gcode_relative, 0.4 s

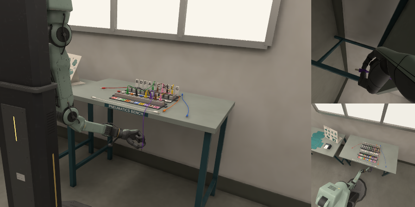R 479 -313 635, -18 -91 -38, 98 -21 5, 0, tips 22 42 127, 27 67 130, 8 53 77, -13 50 69. Base. Camera -873 -837 1400, 90 31 -31, 34 -94 7

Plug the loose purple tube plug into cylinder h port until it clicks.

G91 G1 X-39.5 Y10.5 Z35.6 A-2.2 B0.1 C-4.7 S0.0
M100 (ring) 0.0 0.9 -1.5
